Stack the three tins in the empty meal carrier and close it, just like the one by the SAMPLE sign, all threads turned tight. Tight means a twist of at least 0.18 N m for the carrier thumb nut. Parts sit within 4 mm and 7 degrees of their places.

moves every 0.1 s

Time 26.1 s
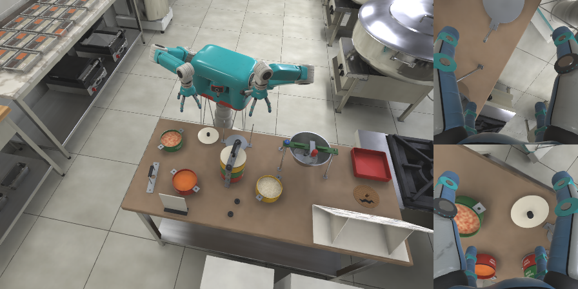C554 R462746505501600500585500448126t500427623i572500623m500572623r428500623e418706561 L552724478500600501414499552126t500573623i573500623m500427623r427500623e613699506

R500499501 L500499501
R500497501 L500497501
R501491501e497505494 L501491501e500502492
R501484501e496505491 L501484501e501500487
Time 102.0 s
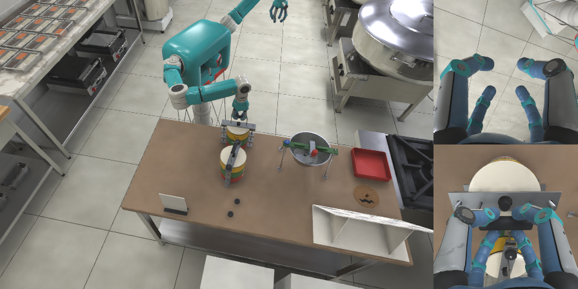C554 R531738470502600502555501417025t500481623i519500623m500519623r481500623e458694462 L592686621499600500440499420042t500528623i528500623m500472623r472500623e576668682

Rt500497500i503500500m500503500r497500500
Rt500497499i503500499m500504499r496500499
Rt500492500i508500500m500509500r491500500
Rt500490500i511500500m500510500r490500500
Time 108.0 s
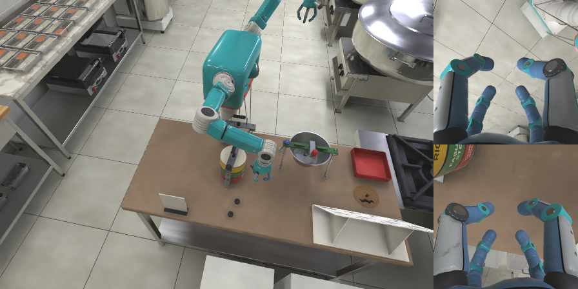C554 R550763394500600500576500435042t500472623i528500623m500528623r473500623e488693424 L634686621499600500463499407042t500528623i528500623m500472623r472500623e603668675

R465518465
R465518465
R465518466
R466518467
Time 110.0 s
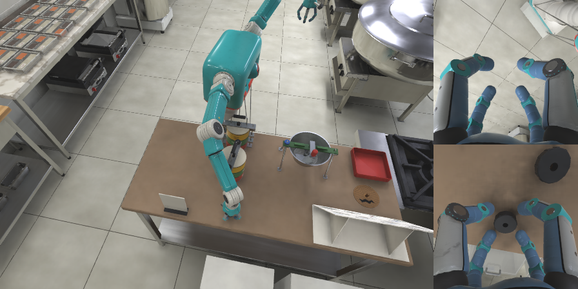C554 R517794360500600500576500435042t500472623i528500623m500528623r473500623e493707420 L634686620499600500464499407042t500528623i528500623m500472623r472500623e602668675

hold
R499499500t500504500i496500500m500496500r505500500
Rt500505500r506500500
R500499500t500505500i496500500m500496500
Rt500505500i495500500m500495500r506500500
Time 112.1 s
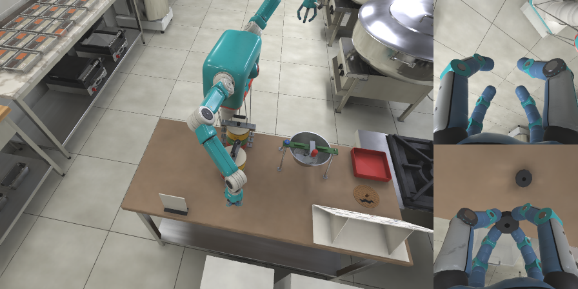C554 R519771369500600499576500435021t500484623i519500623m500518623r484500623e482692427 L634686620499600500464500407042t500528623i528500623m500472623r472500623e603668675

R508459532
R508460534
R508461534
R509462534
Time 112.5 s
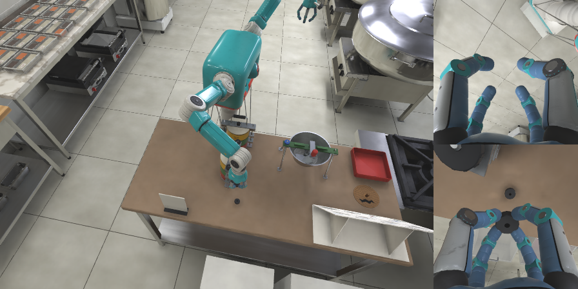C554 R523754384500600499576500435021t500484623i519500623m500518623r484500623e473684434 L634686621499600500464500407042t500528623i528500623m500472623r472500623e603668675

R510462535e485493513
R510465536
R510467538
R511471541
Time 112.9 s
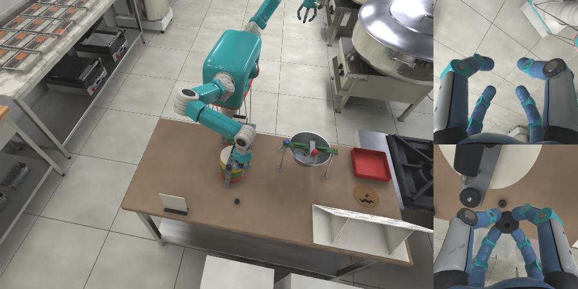C554 R528739399500600499576500435021t500484623i519500623m500518623r484500623e467680440 L634686620499600500464500407042t500528623i528500623m500472623r472500623e603668675

R512475544
R511480542
R510484537
R508488529
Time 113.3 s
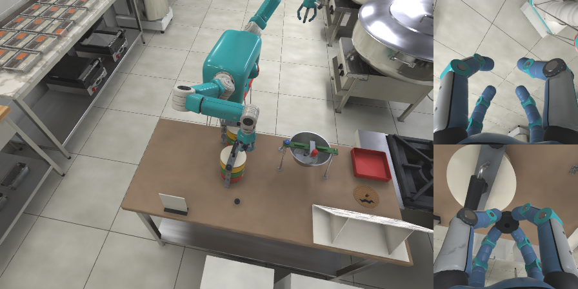C554 R533730418500600499576500435021t500484623i519500623m500518623r484500623e465679443 L634686621499600500463499407042t500528623i528500623m500472623r472500623e603668675

R505492520
R503496510
hold
hold
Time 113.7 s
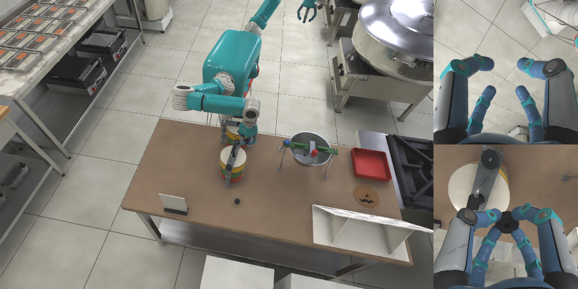C554 R535728423500600500576500435021t500484623i519500623m500518623r484500623e465679443 L634686621499600500463499407042t500528623i528500623m500472623r472500623e602668675

R499499500
hold
B494500502
B483500507
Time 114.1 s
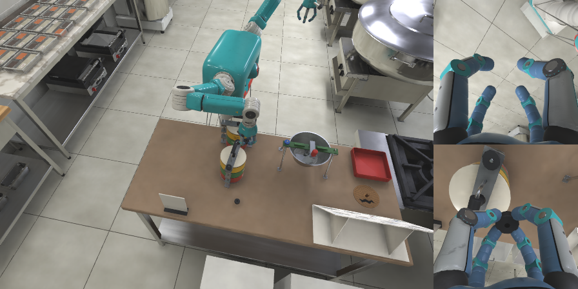C554 R534728423500600500576500435021t500484623i519500623m500518623r484500623e464679443 L633686621498600500464499407042t500528623i528500623m500472623r472500623e601668676

B472500513
B462499519
B452499523
R499499501 B445500525
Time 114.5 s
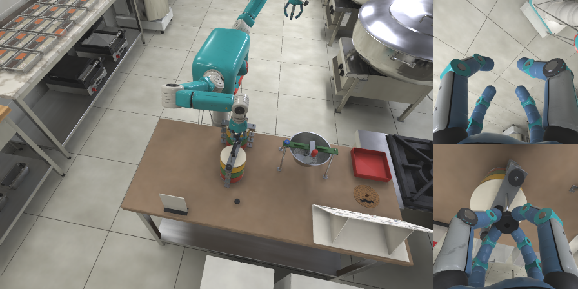C554 R522728430500600500578500438021t500484623i519500623m500518623r484500623e453679446 L613686632499600500467499405042t500528623i528500623m500472623r472500623e582668684

B439500529
L498498501 B435500534
L496498502 B436500535
B437500536
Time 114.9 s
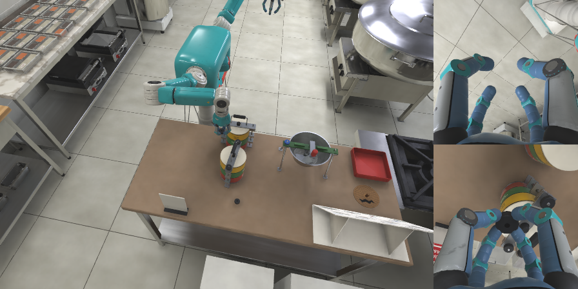C554 R504728439500600500582500443021t500484623i519500623m500518623r484500623e435679451 L581686646499600500474499404042t500528623i528500623m500472623r472500623e549668696

B440499536
B447499534
B455499532
B465499527
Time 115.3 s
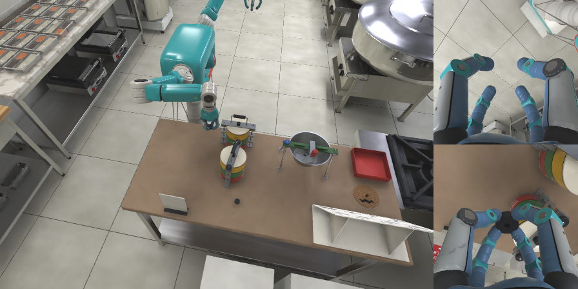C554 R491728446500600500586500448021t500484623i519500623m500518623r484500623e421679454 L556686658499600500480499402042t500528623i528500623m500472623r472500623e519668706

B476499521
R502499499 B488499515
R502499499 L504500498 B499498510
B510498508
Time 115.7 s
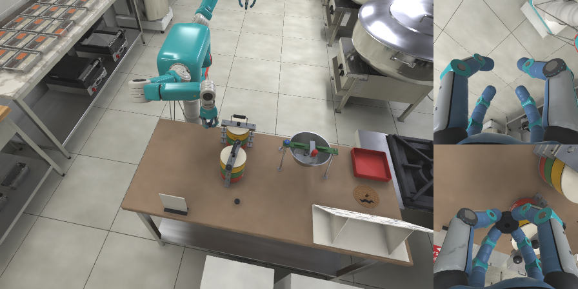C554 R492728448500600500587500451021t500484623i519500623m500518623r484500623e420679454 L550686662499600500483499401042t500528623i528500623m500472623r472500623e508668709

B521498509
B531498512
R504500499 B540498516
B548498521
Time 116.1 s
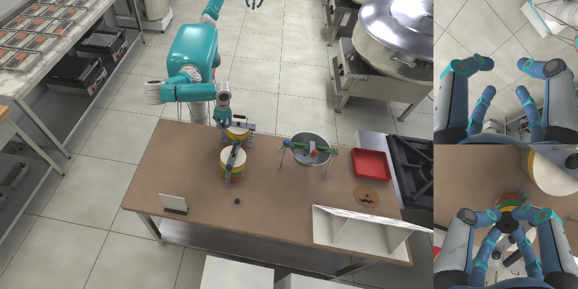C554 R511728447500600500589500454021t500484623i519500623m500518623r484500623e435679451 L563686662499600500486499401042t500528623i528500623m500472623r472500623e518668709

B555499527
R502499500 L501499501 B560499531
B565500532
B567501534
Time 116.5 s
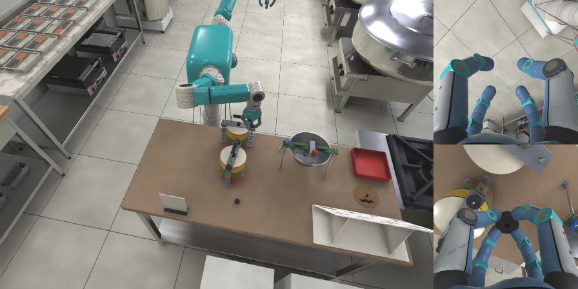C554 R547728447500600500591500460021t500484623i519500623m500518623r484500623e469679446 L584686665499600500492499400042t500528623i528500623m500472623r472500623e536668708

B568502535
B568503532
B565504529
B561504524
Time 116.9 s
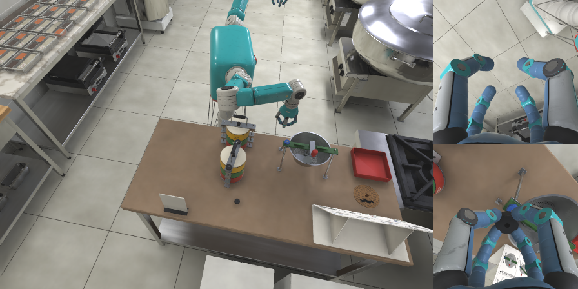C554 R589728451500600500595500469021t500484623i519500623m500518623r484500623e512679442 L605686671499600499502499400042t500528623i528500623m500472623r472500623e552668710

B556504517
R497499500 B550505512
L498498499 B542505507
B533506500
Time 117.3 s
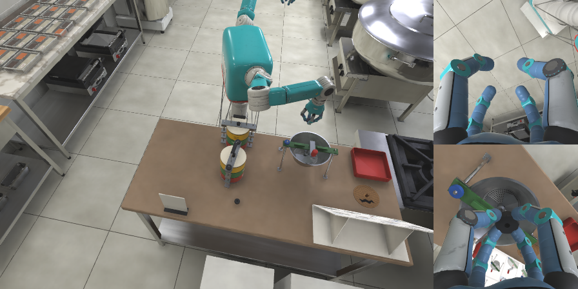C554 R619728456500600500597500476021t500484623i519500623m500518623r484500623e544679442 L619686677499600499509499400042t500528623i528500623m500472623r472500623e564668711

B523506494
B513507486
B505507484
B501506487
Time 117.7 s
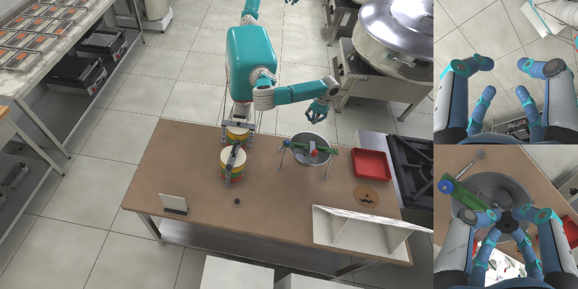C554 R621728455500600500597500474021t500484623i519500623m500518623r484500623e550679443 L624686676499600499508499400042t500528623i528500623m500472623r472500623e571668712

L498499500 B500506490
Ri484500492r516500492 B500505489
B500505486
B500504482
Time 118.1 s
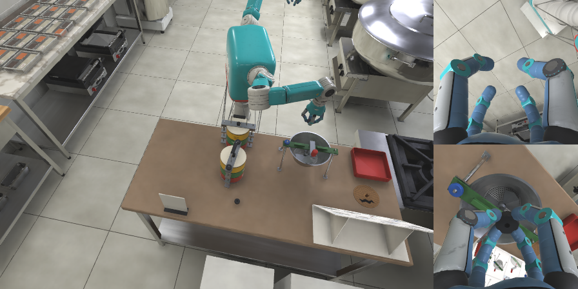C554 R616728453500600500596500471021t500484623i519500623m500518623r484500623e544679443 L628686674499600499504499400042t500528623i528500623m500472623r472500623e576668712

B499504478
B499503475
B500502472
R500499500 L501499500 B500502467
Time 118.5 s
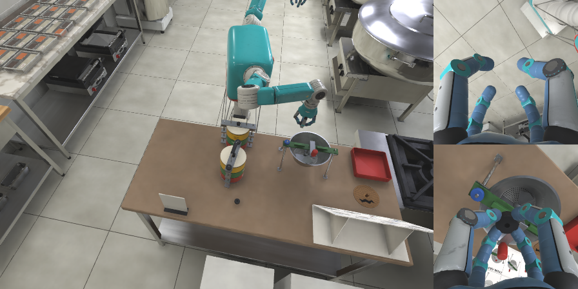C554 R605728449500600500593500463021t500484623i519500623m500518623r484500623e534679444 L634686668499600499496499400042t500528623i528500623m500472623r472500623e584668710

B499502462
B499501460
B499500458
R500499499 L501499499 B498499453
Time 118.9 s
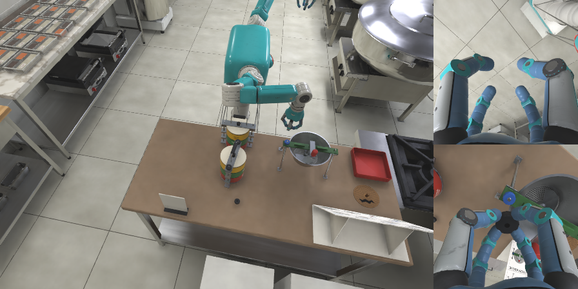C554 R587728444500600500588500452021t500484623i519500623m500518623r484500623e518679448 L643686658499600500484499401042t500528623i528500623m500472623r472500623e598668706

B498498449
B498497446
B498496443
B498495440
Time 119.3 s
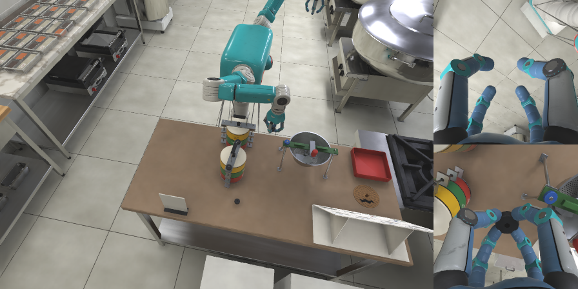C554 R565728441500600500579500439021t500484623i519500623m500518623r484500623e497678456 L653686644499600500469499405042t500528623i528500623m500472623r472500623e616668698

R500499500 B497494436
B497493432
L499499500 B497491428
B497490426
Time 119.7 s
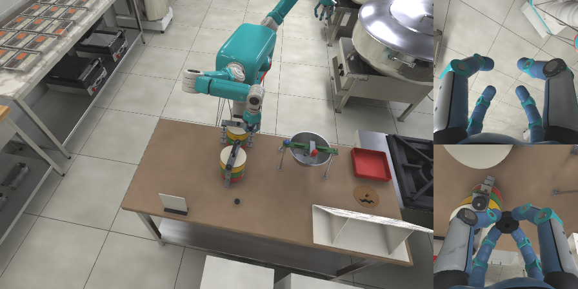C554 R537728442500600500567500425021t500484623i519500623m500518623r484500623e474678469 L662686624499600500452499412042t500528623i528500623m500472623r472500623e636668685

B497489423
B497487420
R499499500 B498485418
R499499500 B498484414
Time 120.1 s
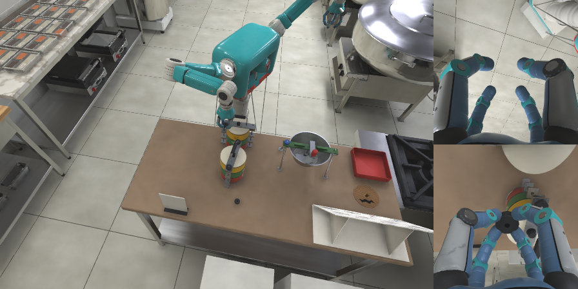C554 R507728449500600500549500413021t500484623i519500623m500518623r484500623e451678489 L668686601499600500434499425042t500528623i528500623m500472623r472500623e655668666

R499499500500501500500 L500499499 B499483412
L500499500 B499481410
B500480411
B499478412
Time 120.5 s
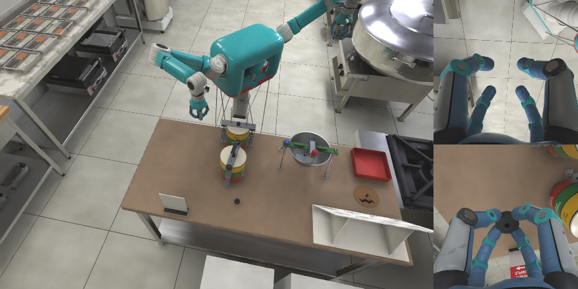C554 R474728466500600500525500403021t500484623i519500623m500518623r484500623e431678518 L669686571499600501417499444042t500528623i528500623m500472623r472500623e672668638

B499477413
R500499500 B498475413
B498473414
B497472414
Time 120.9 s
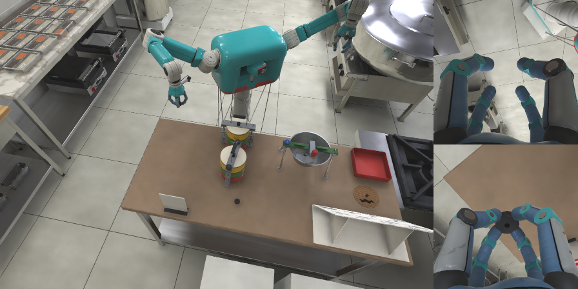C554 R447728489500600500499500400021t500484623i519500623m500518623r484500623e418678550 L662686542499600501406499467042t500528623i528500623m500472623r472500623e682668606

B497470413
B497468412
B496467416
B495465420
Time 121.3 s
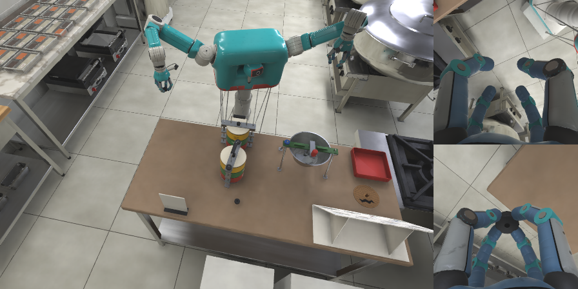C554 R427728517500600500474500403021t500484623i519500623m500518623r484500623e415678585 L648686514499600501400500492042t500528623i528500623m500472623r472500623e684668570

B495463414
B496461414
L498499499 B496458425
R499500498 B495458430
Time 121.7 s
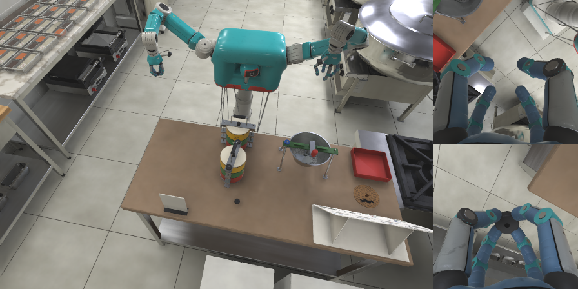C554 R414728552500600500449500414021t500484623i519500623m500518623r484500623e421678621 L626686489500600501402500519042t500528623i528500623m500472623r472500623e676668534

B494456423
B494454421
B494451420
B494450415
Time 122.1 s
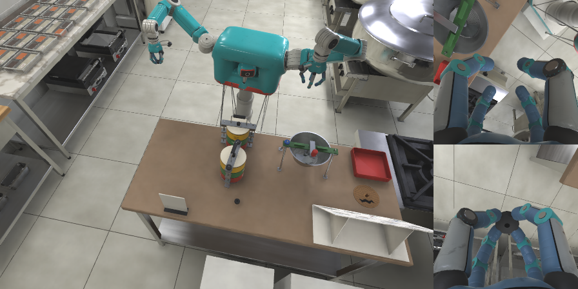C554 R411728580500600500432500426021t500484623i519500623m500518623r484500623e432678647 L606686476500600501408500539042t500528623i528500623m500472623r472500623e664668509

B496449407
R501498502 B499447405
B502445414
B503446426
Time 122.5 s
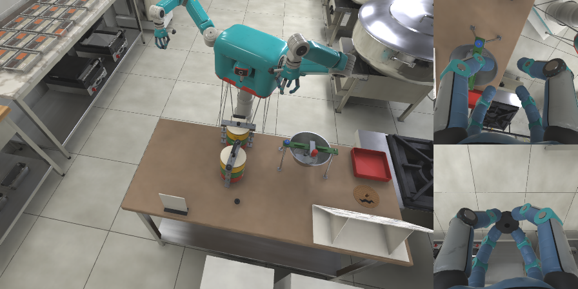C554 R416729621500600500414500448021t500484623i519500623m500518623r484500623e454678677 L573686465501600501422500563042t500528623i528500623m500472623r472500623e640668482

B504446438
B505443452
R499499499 L500499500 B503442456
B502441451
